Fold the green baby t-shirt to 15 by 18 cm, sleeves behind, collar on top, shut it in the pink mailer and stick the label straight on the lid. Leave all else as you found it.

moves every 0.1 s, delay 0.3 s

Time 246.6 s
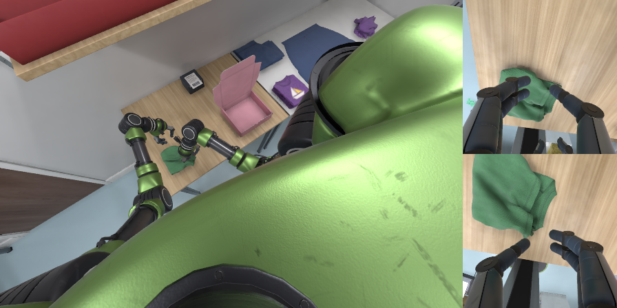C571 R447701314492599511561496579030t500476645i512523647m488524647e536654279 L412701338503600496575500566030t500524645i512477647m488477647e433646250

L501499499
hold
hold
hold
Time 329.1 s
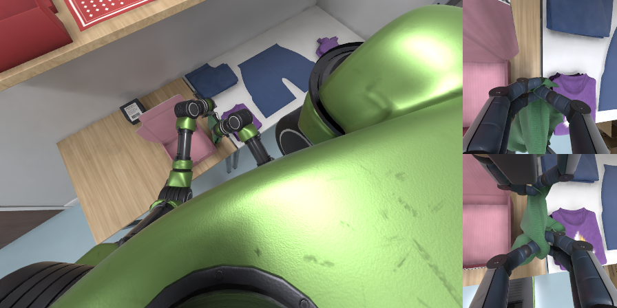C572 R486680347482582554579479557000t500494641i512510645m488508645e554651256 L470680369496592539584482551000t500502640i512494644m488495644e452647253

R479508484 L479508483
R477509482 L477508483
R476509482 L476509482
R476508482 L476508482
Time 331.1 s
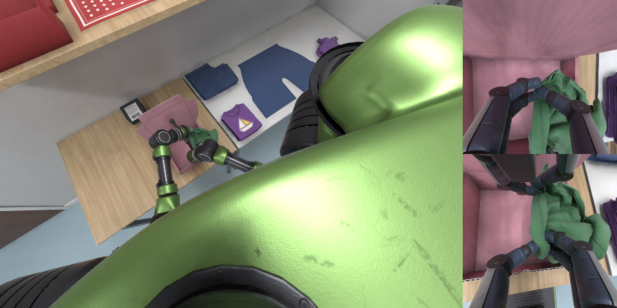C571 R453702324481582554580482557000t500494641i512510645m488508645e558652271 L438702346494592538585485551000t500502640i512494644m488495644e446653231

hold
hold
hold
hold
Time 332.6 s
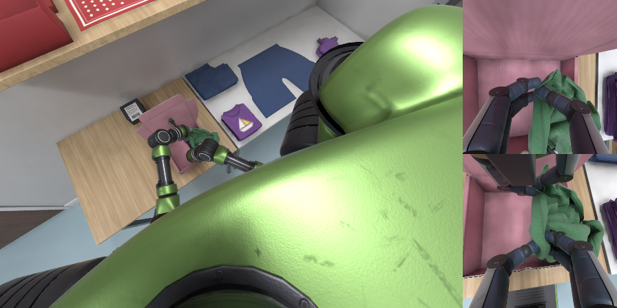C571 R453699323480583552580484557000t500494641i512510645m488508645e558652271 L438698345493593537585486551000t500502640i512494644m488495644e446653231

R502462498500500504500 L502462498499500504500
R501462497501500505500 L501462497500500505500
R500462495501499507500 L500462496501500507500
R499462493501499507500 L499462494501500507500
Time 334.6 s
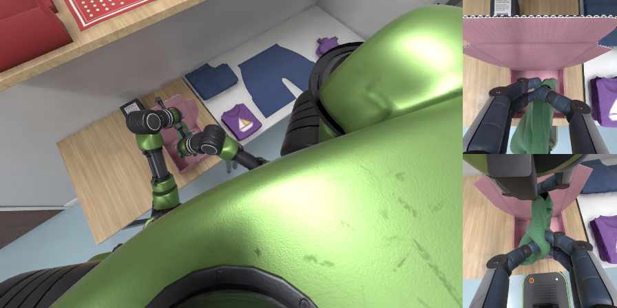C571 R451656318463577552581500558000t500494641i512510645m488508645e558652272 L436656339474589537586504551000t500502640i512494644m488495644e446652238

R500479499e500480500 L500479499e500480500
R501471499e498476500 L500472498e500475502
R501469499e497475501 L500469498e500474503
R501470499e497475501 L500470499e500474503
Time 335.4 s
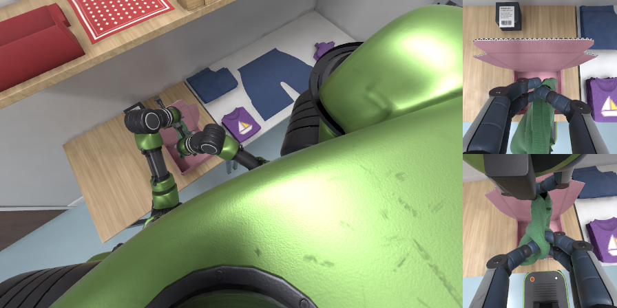C572 R451651320464577553583500556000t500494641i512510645m488508645e556649272 L436651342475589538587504549000t500502640i512494644m488495644e444648241

R501478498e502474499 L500478499e500475498
R501483498e504476498 L500483499e500478497
hold
R500497499
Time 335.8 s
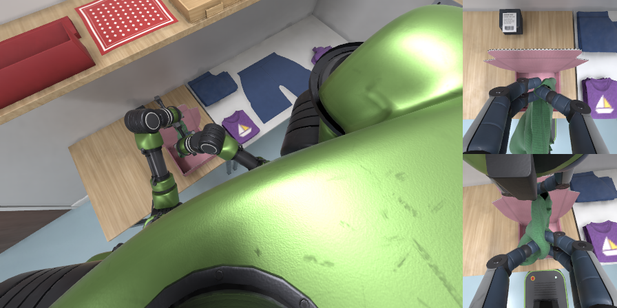C572 R453652318464577553582500557000t500494641i512510645m488508645e558650271 L438652340474589537586504550000t500502640i512494644m488494644e446649239

hold
hold
hold
hold
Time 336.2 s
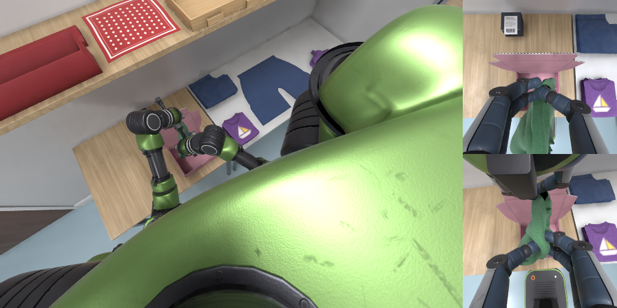C572 R454655318463577552582500558000t500494641i512510645m488508645e561651271 L439655339474589537586504551000t500502640i512494644m488495644e449650238

hold
hold
hold
hold
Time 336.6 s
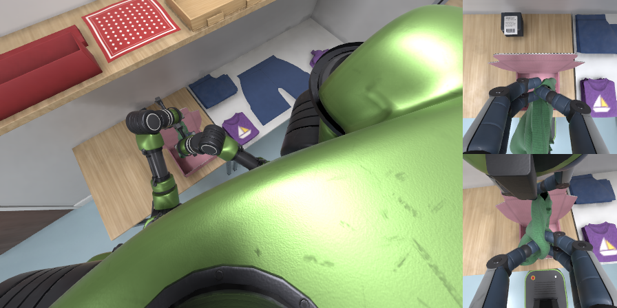C572 R454655318463577552582500558000t500494641i512510645m488508645e561651271 L439654339474589537586504551000t500502640i512494644m488495644e449650237

hold
hold
hold
hold
hold
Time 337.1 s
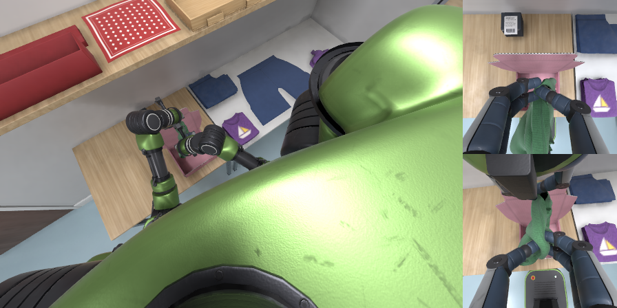C572 R454655318463577552582500558000t500494641i512510645m488508645e561651271 L439654339474589537586504551000t500502640i512494644m488495644e449650238

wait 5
B500501500
B500505500
B500514500
B500524500
B499534501
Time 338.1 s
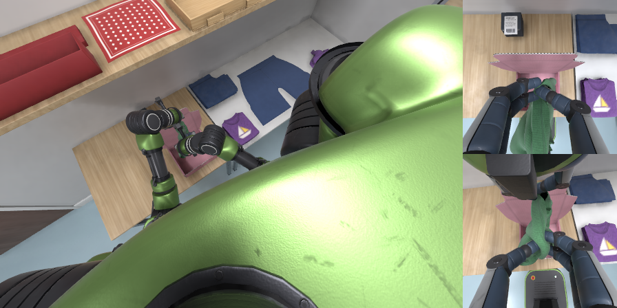C572 R454655318463577552582500558000t500494641i512510645m488508645e561651271 L439654339474589537586504551000t500502640i512494644m488495644e449650237

B499542501
B499549501
B499555501
B499560502
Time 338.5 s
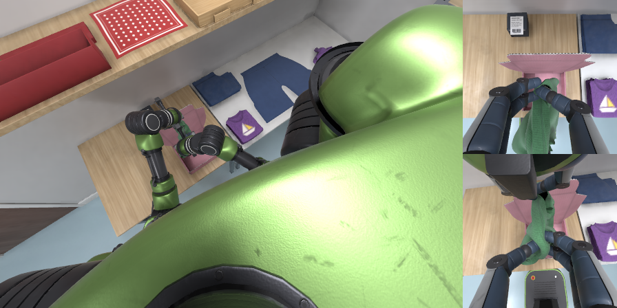C572 R444656314463577552582500558000t500494641i512510645m488508645e552652268 L429655335474589537586504551000t500502640i512494644m488495644e440651234

B500563502
B499565501
B499567501
B499566502
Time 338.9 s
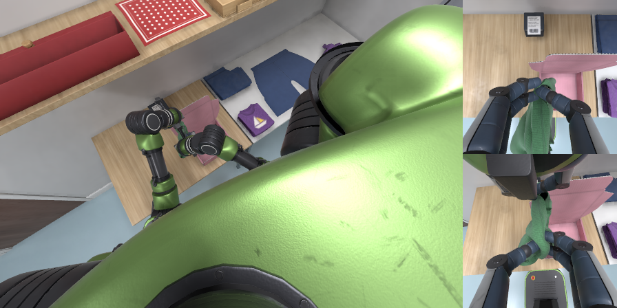C572 R449657318463577552581500558000t500494641i512510645m488508645e559653274 L434657339474589537586504552000t500502640i512494644m488495644e447653240

B499564502
B499560501
B500555501
B500549501
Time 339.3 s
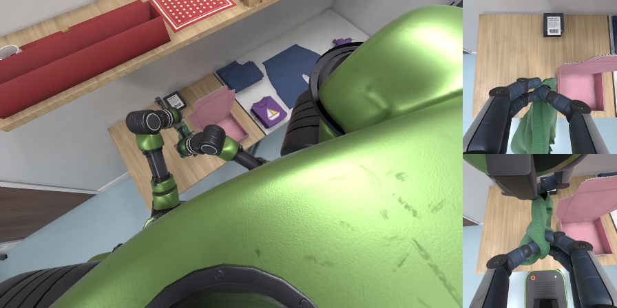C571 R447654317463577553582500557000t500494641i512510645m488508645e557650272 L432654339474589537586504551000t500502640i512494644m488495644e444650239

B499541501
B499533501
B500524501
B500515500
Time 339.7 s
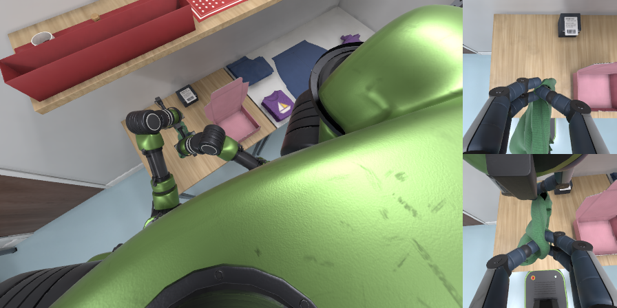C571 R448656317463577553582500558000t500494641i512510645m488508645e557652272 L433656338474589537586503551000t500502640i512494644m488495644e445652238

hold
hold
B500500500
hold
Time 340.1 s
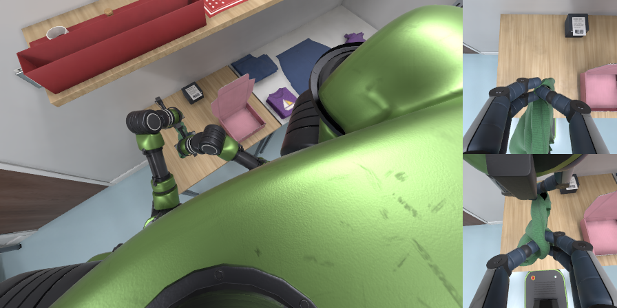C571 R448654317463577553582500558000t500494641i512510645m488508645e556650272 L433654339474589537586503551000t500502640i512494644m488495644e444650238

hold
hold
hold
hold
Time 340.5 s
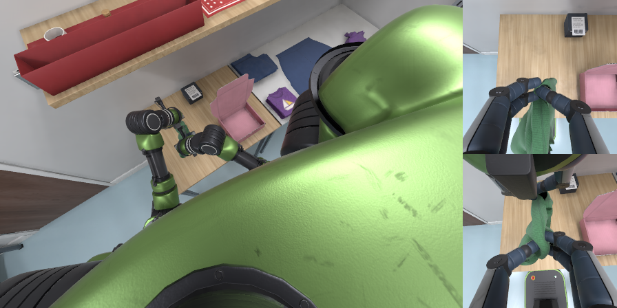C572 R449654314463577552582500558000t500494641i512510645m488508645e556650267 L434654336474589537586504551000t500502640i512494644m488495644e443650233

hold
hold
hold
hold
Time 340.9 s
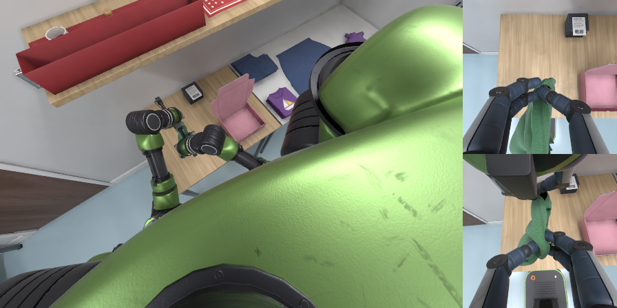C572 R450654314463577552582500558000t500494641i512510645m488508645e557650268 L434654336474589537586504551000t500502640i512494644m488495644e445650234

hold
hold
hold
hold
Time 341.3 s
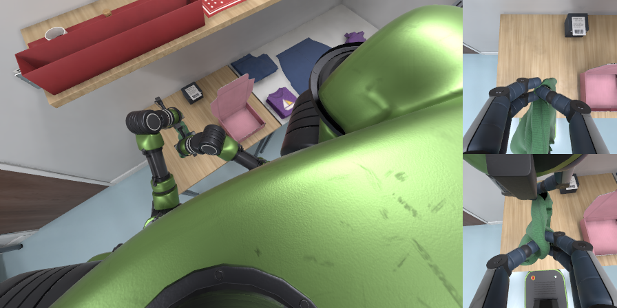C572 R449654314463577552582500558000t500494641i512510645m488508645e556650268 L434654336474589537586504551000t500502640i512494644m488495644e444650234

hold
hold
hold
hold
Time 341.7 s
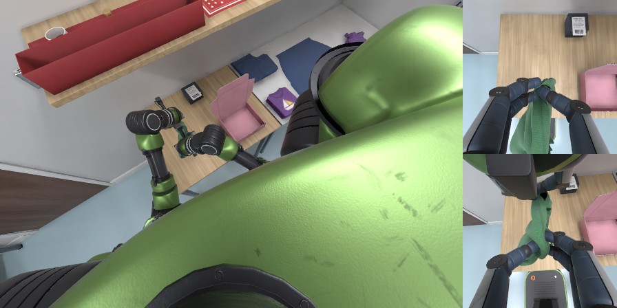C572 R450654314463577552582500558000t500494641i512510645m488508645e557650268 L434654336474589537586504551000t500502640i512494644m488495644e444650234

hold
hold
hold
hold
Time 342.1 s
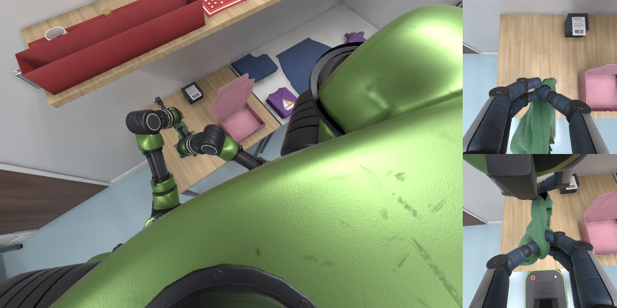C572 R449654314463577552582500558000t500494641i512510645m488508645e557650268 L434654336474589537586504551000t500502640i512494644m488495644e444650234

hold
hold
hold
hold
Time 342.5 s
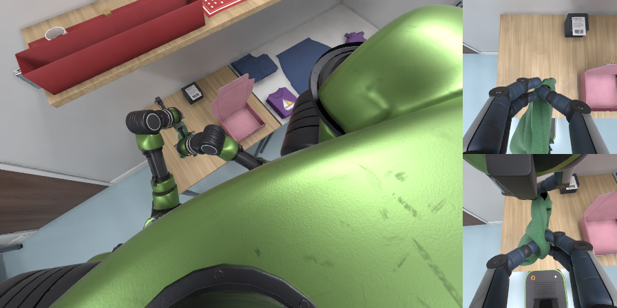C572 R449654314463577552582500558000t500494641i512510645m488508645e557650268 L434654336474589537586504551000t500502640i512494644m488495644e444650234

hold
hold
hold
hold
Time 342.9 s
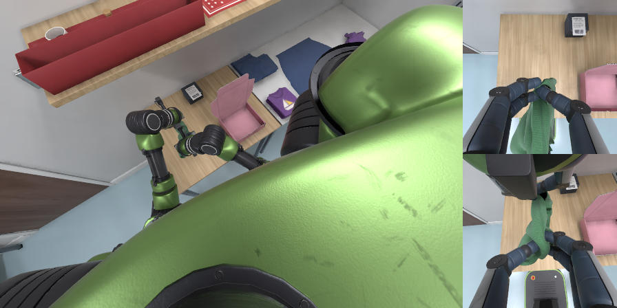C572 R449654314463577552582500558000t500494641i512510645m488508645e557650268 L434654336474589537586504551000t500502640i512494644m488495644e444650234

hold
hold
hold
hold
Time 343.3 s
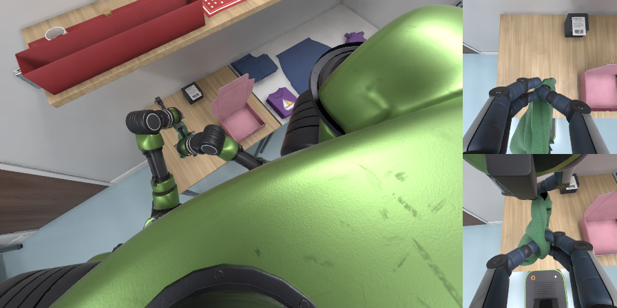C572 R449654314463577552582500558000t500494641i512510645m488508645e557650268 L434654336474589537586504551000t500502640i512494644m488495644e444650234

hold
R502504501 L502504501
R504509504 L504509504
R507517508499500499500 L506517508499500499500
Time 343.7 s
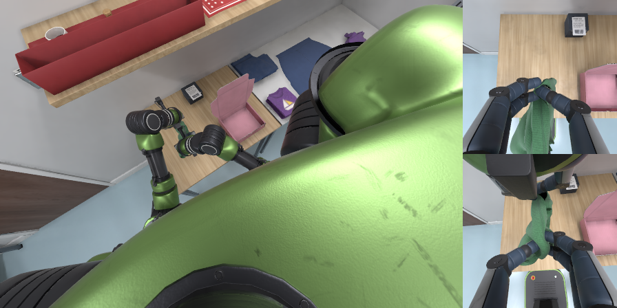C572 R449654314463577552582500558000t500494641i512510645m488508645e557650268 L434654336474589537586504551000t500502640i512494644m488495644e444650234

R508522510498500499500 L508522510498500499500
R509530512498501499500 L510530513498501498500
R509535514498501499500 L510535514498501498500
R509539513497501498500 L508539514498501498500
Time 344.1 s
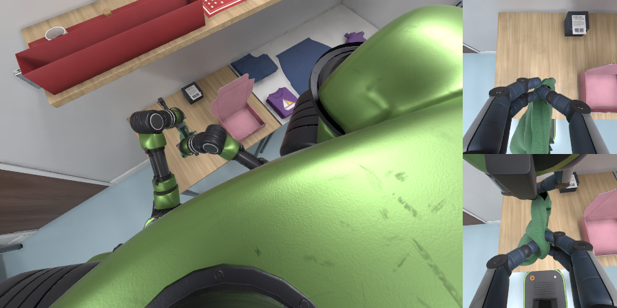C572 R451658316463577552582500558000t500494641i512510645m488508645e558650267 L436658338474590536586504551000t500502640i512494644m488495644e445650234

R507539512 L506539512497500498500
R504540509497500498500 L504540509
R502540506 L502540506498500498500
R499541504498500499500 L499541503498501498500
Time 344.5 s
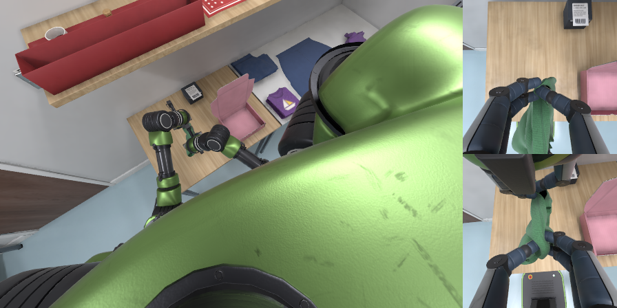C572 R454669321465579550582500557000t500494641i512510645m488508645e560649263 L438669342476591534586504550000t500502640i512494644m488495644e445650235

R497542502498500499500 L496541502498501498500
R494542501498500498500 L494542501
R491541500498500498500 L492542501498500499500
R489540499 L489540499
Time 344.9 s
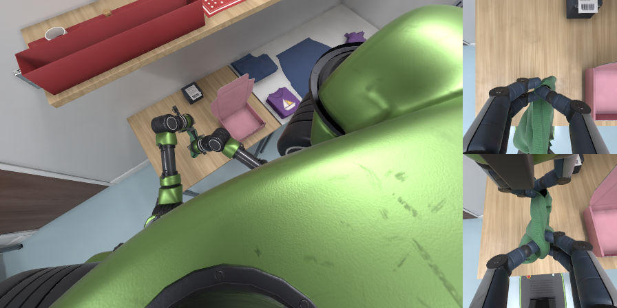C572 R454684324467581548582500557000t500494641i512510645m488508645e560649261 L439684345478593531586503550000t500502640i512494644m488495644e445649235

R487538498 L487538498499500499500
R484536495499500500500 L484536494
R480533491 L480534491
R476532486 L476532487
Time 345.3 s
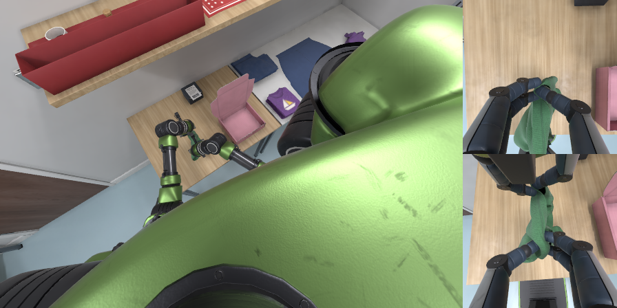C572 R451701324469583545582500557000t500494641i512510645m488508645e557650263 L436700346480594528587503550000t500502640i512494644m488495644e444649236

R473531484 L473531484
R472530482 L471530482
R471530481 L470530482
R472529481 L471529482
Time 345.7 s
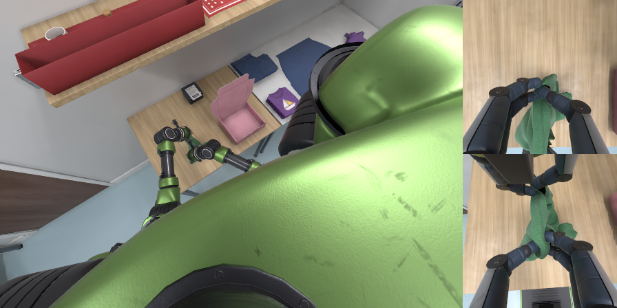C572 R444713321469584545582500557000t500494641i512510645m488508645e552651267 L429713343481594528587503550000t500502640i512494644m488495644e443649235

R472528482 L473529482
R473527482 L473528481
R473526481 L473527481
R473526480 L472526480
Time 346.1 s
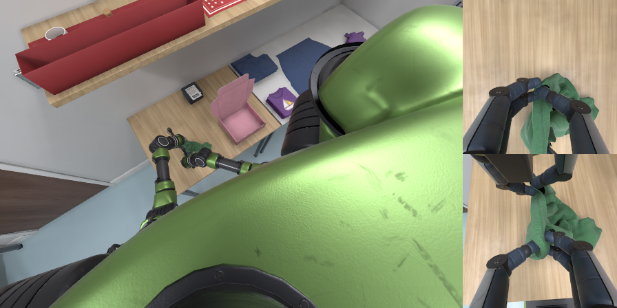C572 R433724315469584545582500557000t500494641i512510645m488508645e545652273 L418724337481594528587503550000t500502640i512494644m488495644e441650233

R473525480 L473525480
R476522481 L476522482
R479518483 L479518484
R484513486 L484513487
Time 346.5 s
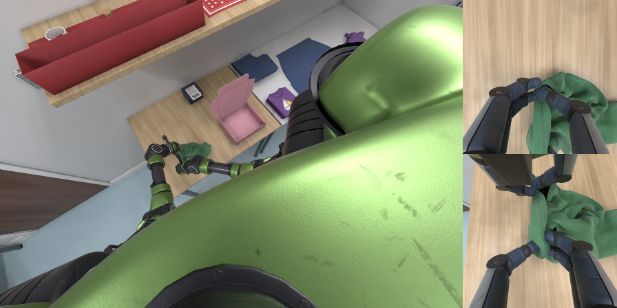C572 R423734309469584545582500557000t500494641i512510645m488508645e534652276 L408734330481594528587503550000t500502640i512494644m488495644e438650233

R489509490 L489509490
R495505493 L494505494
R498501497
hold
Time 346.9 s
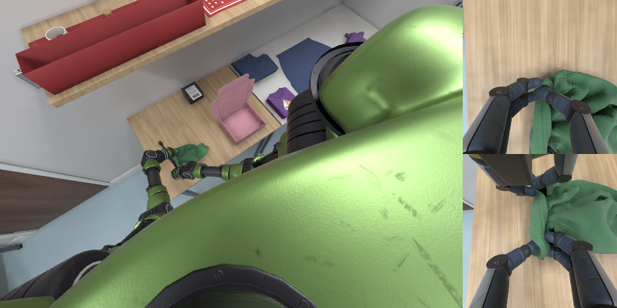C572 R417740304469584545582500557000t500494641i512510645m488508645e523651277 L402740325481594528587503550000t500502640i512494644m488495644e436649233

hold
hold
hold
hold
R502500499 L501499500
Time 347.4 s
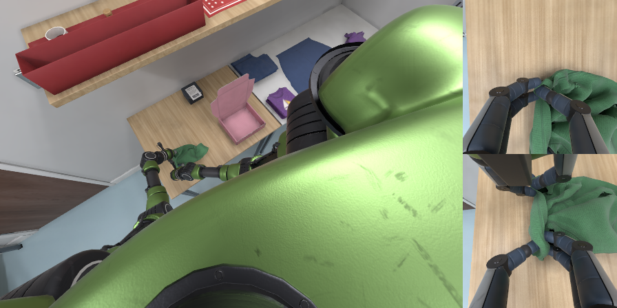C572 R415741302469584545582500557000t500494641i512510645m488508645e520650277 L400742324481594528587503550000t500502640i512494644m488495644e435649234

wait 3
Ri500484493m500486493
Rt500506497i500492496m500494497 L501499500
Rt500489502i500508500m500510501
Rt500476504i500519501m500521502
Rt500474504i500521502m500522502
Rt500483502i500517501
Rt500494500i500507500m500506500
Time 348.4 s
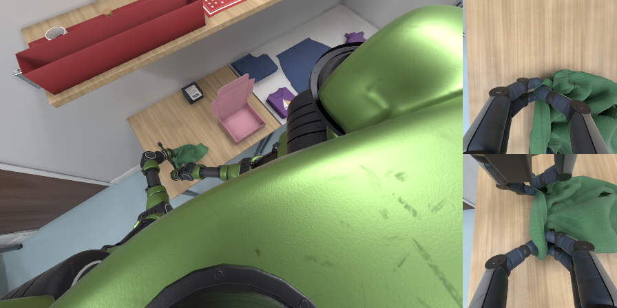C572 R415742302469584545582500557001t500492642i512511645m488510645e521651277 L400741324481594528587503550000t500502640i512494644m488495644e435649234

Ri500501500
hold
hold
hold
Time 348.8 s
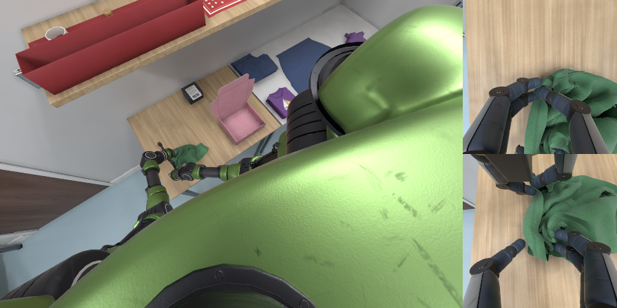C572 R415742302469584545582500557045t500468645i512531647m488530646e521651277 L400741324481594528587503550000t500502640i512494644m488495644e435649234

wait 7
R501497499
R502495498
R504492497501500500500
R506490496
R506486495501500501500 L501498499
R507484494 L502497500
R509483493501500501500 L502496500
